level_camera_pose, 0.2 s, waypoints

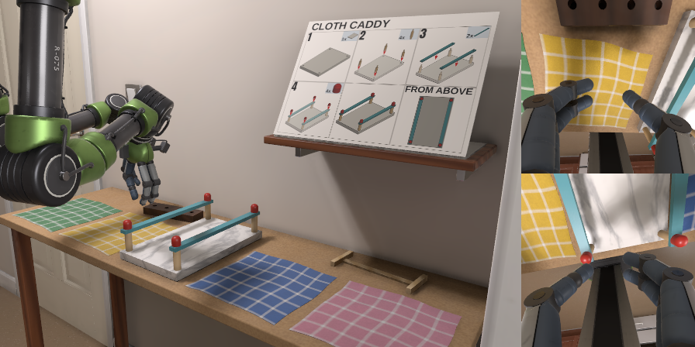R -294 325 1062, 1 100 -1, 74 -1 -68, 36, tips 0 -27 146, 12 26 147, -12 26 147. L -365 361 1326, 9 99 -7, 84 -12 -53, 36, tips 0 27 146, 12 -26 147, -12 -26 147. Base. Camera 501, 0 24 97, 100 -1 0
R426581515501600499574499432036t500500500i500500500m500500500 L409590582509599493584488447036t500500500i500500500m500500500 B500500500

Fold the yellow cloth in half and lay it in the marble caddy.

R413584525500600500577500436036t500501500 L411601585505600497582494444036
